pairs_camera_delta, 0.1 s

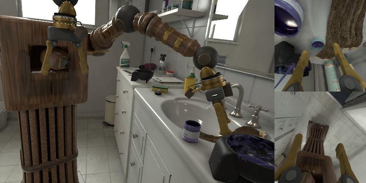R -216 -63 537, -9 96 27, -82 8 -57, 100. L 268 100 544, 31 95 8, 43 -21 88, 71. Camera 285, 9 -96 -27

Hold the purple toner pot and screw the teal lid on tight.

R: position x=+0 y=+0 z=+0 | L: position x=+1 y=+3 z=-1 rotation rx=-0.2 ry=+0.2 rz=-0.2
